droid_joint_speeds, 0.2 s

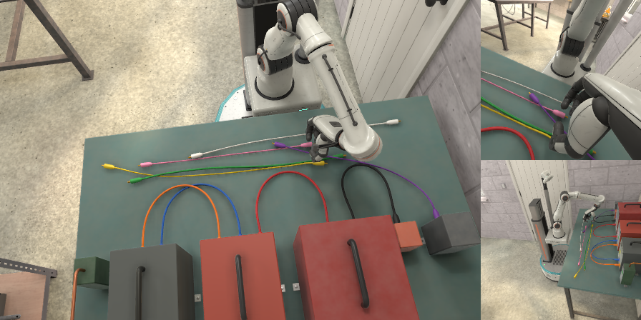R joints -16 16 94 -55 137 152, 453 56 878, 5 -29 -96, -100 2 -6, 18, tips 24 39 155, 24 95 157, 9 62 105, -14 57 94, -31 55 85. Torso joints 310. Base. Camera 963 -173 2021, -40 -1 -92, 13 99 -7

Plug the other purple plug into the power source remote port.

[0.48, -0.26, 0.36, 0.26, -0.07, 0.16, 0.87, 0.000, 0.000, 0.000, 0.000, 0.000, 0.000, 0.000, 0.000, 0.000, 0.000, 0.000, 0.000, 0.000, 0.000, 0.000, 0.000, 0.000, 0.000, 0.00]
